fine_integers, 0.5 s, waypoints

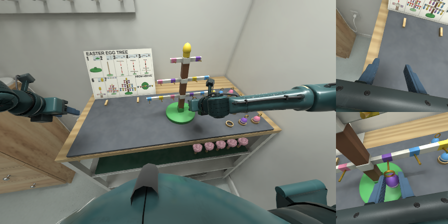R 521 -202 982, 81 3 -59, 4 -100 0, 28. L 478 339 1026, 57 0 -82, -1 -100 0, 56. Base. Camera 110 -12 1341, 71 -10 -70, -14 -99 0
52063,-20186,98209,-27841,-539,-14202,2840,47839,33866,102620,29999,-112,9303,5598,0,0,0

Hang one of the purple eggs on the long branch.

54543,-20074,97284,-27835,-554,-14198,83,47851,33871,102617,29998,-112,9304,5598,29,7,1
